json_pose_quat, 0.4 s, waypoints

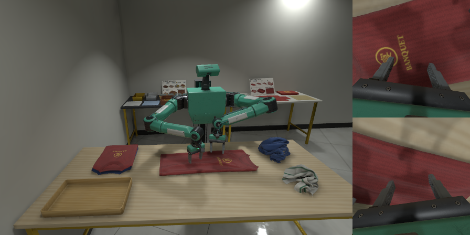R 587 -154 84, -14 -3 -99, 45 -89 -4, 75. L 497 15 85, 16 -2 -99, -41 -91 -5, 75. Base. Camera 1680 -289 797, -94 1 -35, 3 100 -3
{"right": {"position": [0.587, -0.154, 0.084], "rotation": [0.001, -0.971, -0.230, 0.072], "gripper": 0.075}, "left": {"position": [0.497, 0.015, 0.085], "rotation": [0.008, -0.974, 0.211, -0.079], "gripper": 0.075}, "base": [0.000, 0.000, 0.000]}

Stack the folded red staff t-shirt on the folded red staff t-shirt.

{"right": {"position": [0.564, -0.070, 0.054], "rotation": [0.002, -0.995, -0.016, 0.103]}, "left": {"position": [0.446, -0.068, 0.054], "rotation": [0.007, -0.994, -0.014, -0.108]}}
